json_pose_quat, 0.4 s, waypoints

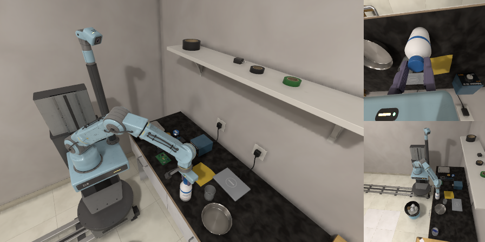R 528 402 150, 0 1 -100, -99 -13 0, 31. Camera 966 72 919, -67 46 -59, 55 83 2
{"arm": {"position": [0.528, 0.402, 0.150], "rotation": [0.002, -0.752, 0.659, 0.003], "gripper": 0.031}}

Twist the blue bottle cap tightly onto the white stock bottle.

{"arm": {"position": [0.531, 0.414, 0.141], "rotation": [-0.002, -0.393, 0.919, 0.001], "gripper": 0.000}}
